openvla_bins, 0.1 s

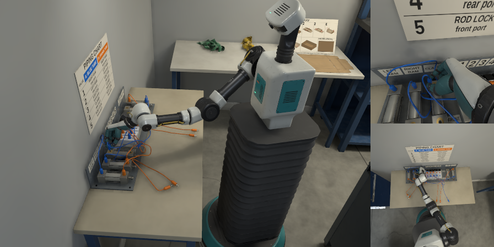R -353 105 1330, -29 95 8, -89 -30 35, 1, tips 15 35 124, 17 59 126, 7 45 62, -10 43 56, -22 42 51. Base. Camera 1864, 2 -79 -61

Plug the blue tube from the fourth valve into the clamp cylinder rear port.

128 128 128 128 128 128 0 126 129 127 128 128 128 128 128 128 128 128 128 128 128 128 128 128 128
